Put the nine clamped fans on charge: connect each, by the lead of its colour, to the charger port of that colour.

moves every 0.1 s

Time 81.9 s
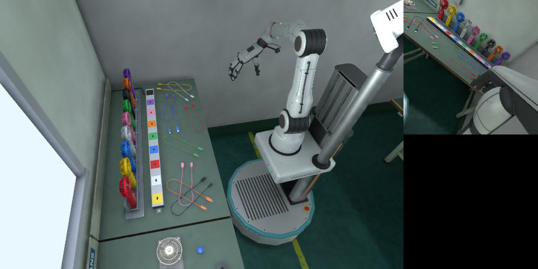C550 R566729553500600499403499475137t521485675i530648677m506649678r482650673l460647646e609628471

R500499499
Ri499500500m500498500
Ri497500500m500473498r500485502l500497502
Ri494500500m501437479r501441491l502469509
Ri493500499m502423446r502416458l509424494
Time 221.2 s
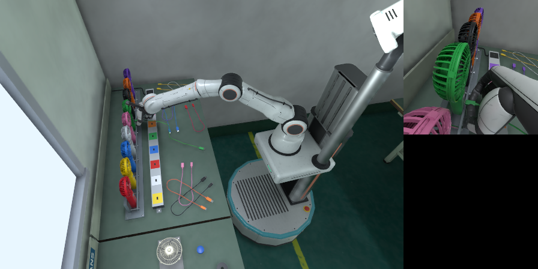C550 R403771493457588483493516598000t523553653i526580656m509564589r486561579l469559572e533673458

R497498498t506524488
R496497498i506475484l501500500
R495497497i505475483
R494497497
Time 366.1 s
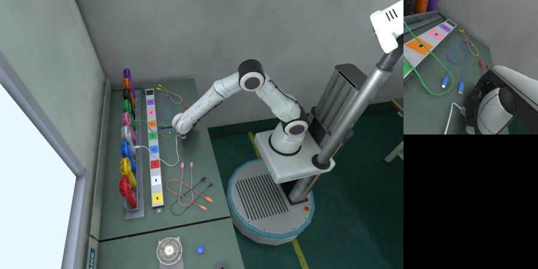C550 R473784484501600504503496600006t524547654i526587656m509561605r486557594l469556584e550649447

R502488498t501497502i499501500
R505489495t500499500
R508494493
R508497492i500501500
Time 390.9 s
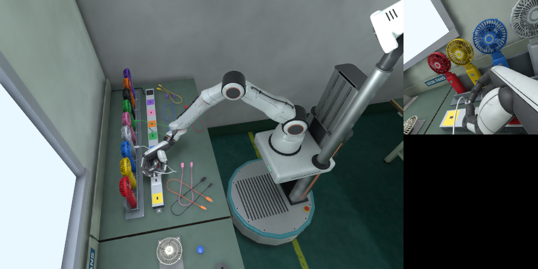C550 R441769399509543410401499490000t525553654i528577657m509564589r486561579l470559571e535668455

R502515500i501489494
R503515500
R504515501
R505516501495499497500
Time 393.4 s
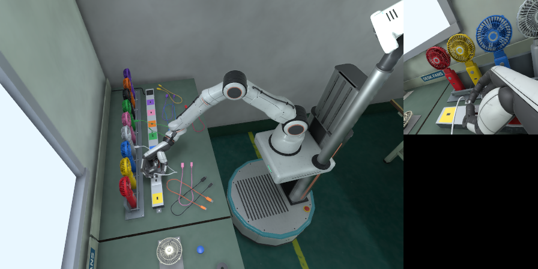C550 R441770398509549413401499489000t525553654i527577657m509564589r486561580l470559571e536667454

R502500502
hold
hold
R503503501
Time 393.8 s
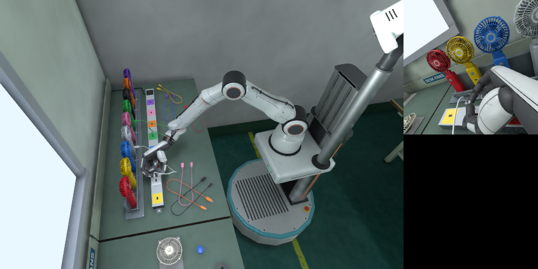C550 R441769399510545411401500489000t525553654i527577657m509564589r486561580l470559571e536668454

hold
R503504499498500499500t501511495i501490494
R504504491505501500500t501509496i501491495
R505504484511501501500i501492496
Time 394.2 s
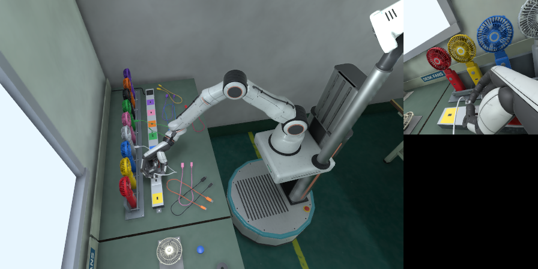C550 R441770397509551415401500489000t524553654i526577657m509564589r485561580l469559572e537666453

R506505484515500502500t501507497
R503505492515500503500t501506498i501494497
R501504498510500502500t501506497
R501505500504499501500
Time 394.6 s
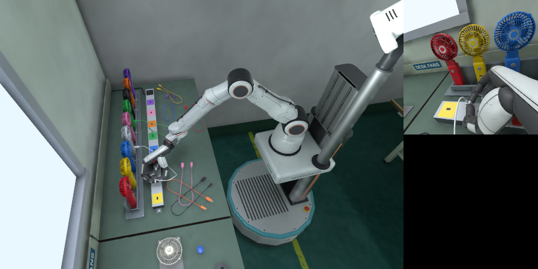C550 R442773394508565425401499489000t524553655i526577657m509564589r485561580l469559572e541660448

R501504501t501503498i501497498
R501502501501500501500t501503499m500500502r500499501l501499502
R501502502504500501500m500499503r500499502
R501501502505500501500t500504499i500496499
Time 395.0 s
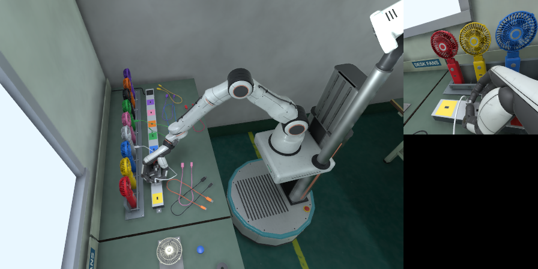C550 R442774394507568427401498489000t525552654i527578656m509563591r485560581l469559573e541660447

R501500503505500501500m499500500r500500499
R501500503505500501500t500503499i500497499r500500499
R500500503505500501500m500500501r500500501l501500501
R500500502505500501500m500499503l501499502
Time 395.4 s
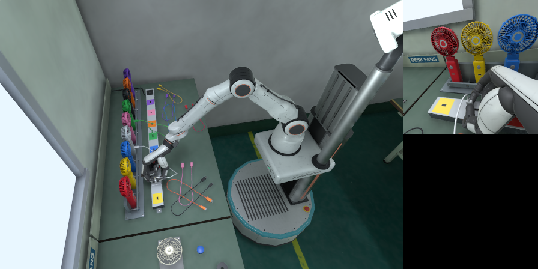C550 R442775396506574433401498489000t525552654i526578657m509563592r486560582l469558574e542658447

R500498501r500499502
R501496500
R501493504501500500500
R500491507
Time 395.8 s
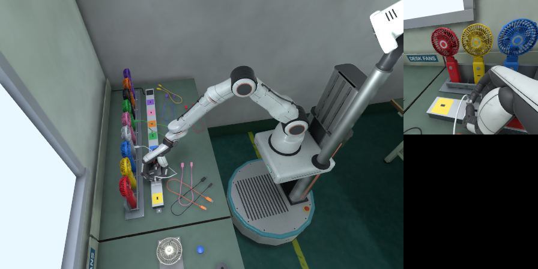C550 R442773397506576435401498489000t524552655i526578657m509562594r486559584l470557575e544656446

R499494506
R500498502
hold
hold
R501499501
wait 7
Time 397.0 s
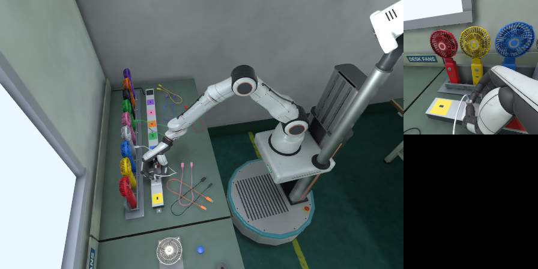C550 R442773398506576435401498489000t524552655i526578657m509562594r486559584l470557575e544656447

hold
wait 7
R501501502499502501500t500504499i501496498m500500501r500500501l500500501
R502504504498505501500t500505498i501494497m500501499r500501499l500501499
R503504504m500501497r500501497l500501498
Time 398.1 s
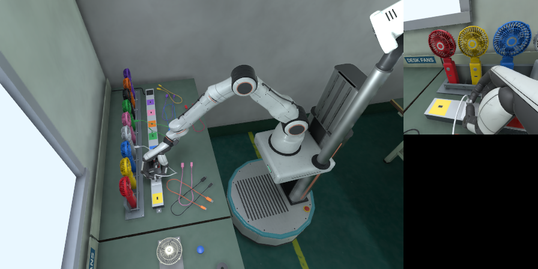C550 R442773399504575434400497491000t524552655i526578657m509562594r486559584l469557576e544655447

R502503502t500506498
R500502500m500501497r500501497l500501498
R498501498
R499500499
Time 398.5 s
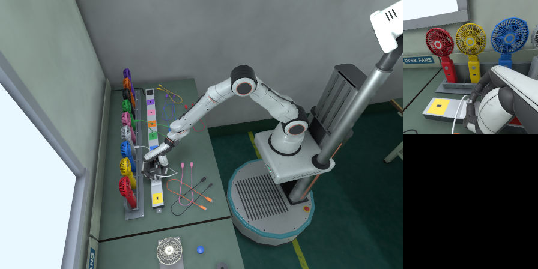C550 R441775399502574433400497493000t523553655i526577657m509564590r486561580l469559573e544656447

R501500502
R502500502t501507497i501493496
R503500501r499501499
R503500499t501505498i501494497m500500499
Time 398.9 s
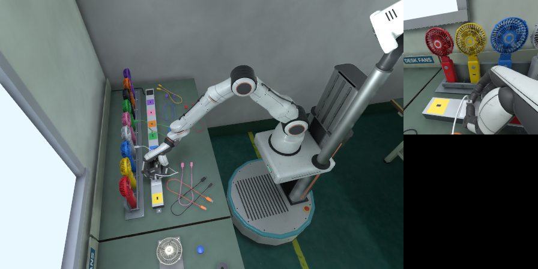C550 R442775400502575433400497493000t524553655i526577657m509564590r486561580l469559573e544656447

R501500498t501506497
R500501499t501507497i502492496r500500499
R499501501t501508496i502491495
Rt501509496i502490495
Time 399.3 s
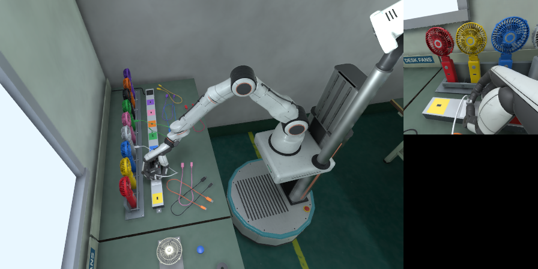C550 R442775399502575433400497493000t524553654i527577657m509564589r485561580l468559572e543656447

R501501501t501511495i501490494l501500500
Rt502512495i502489494
R501501500
hold
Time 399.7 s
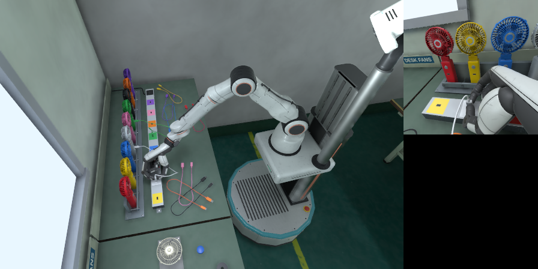C550 R442775399502575433400497493000t524553654i527577656m509564589r486561580l469559572e543657447

R501501500
hold
hold
R501502499t502518491i502483490m500500501
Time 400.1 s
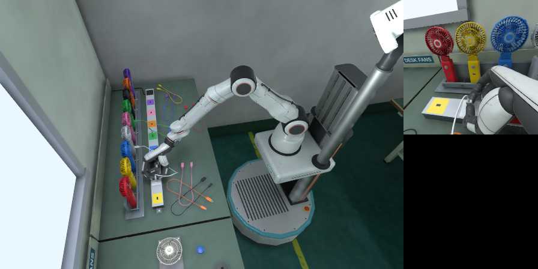C550 R442776399502575433400497493000t524553654i527577656m509564589r486561580l469559572e543657447

R501503499t502521489i503480488
R501503499t503522488i503480487
R501504500
R501506500
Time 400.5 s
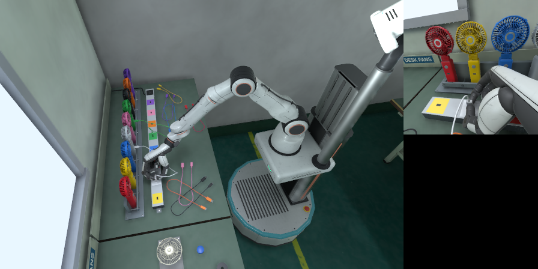C550 R442776399502575433400497493000t524553654i526577657m509564589r486561580l469559572e543657447

R501506500
R502506500
R502507500
hold
R502507499
